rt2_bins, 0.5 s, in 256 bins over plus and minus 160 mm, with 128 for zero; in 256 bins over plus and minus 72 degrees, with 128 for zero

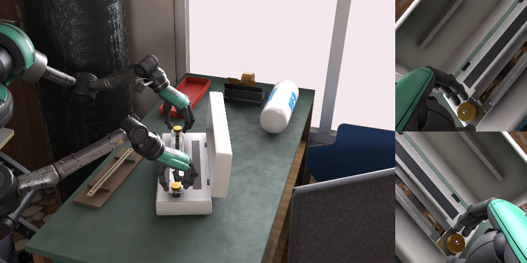R 650 -94 88, -1 0 -100, 89 45 -1, 36, tips 15 21 124, 24 72 125, 6 72 125, -10 40 62, -22 40 58. L 600 216 87, -1 0 -100, -99 16 1, 35, tips 14 -21 124, 23 -72 126, 6 -72 125, -10 -40 64, -21 -38 57. Base. Camera 854 -1092 847, -12 85 -50, 99 14 -1

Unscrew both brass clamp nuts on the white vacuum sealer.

0 127 128 128 128 128 22 165 128 130 128 128 126 127 128 126 128 128 128 130 128 128 129 128 128 128 127 128 21 167 129 126 128 128 129 128 128 130 128 128 128 129 128 127 130 128 128 128
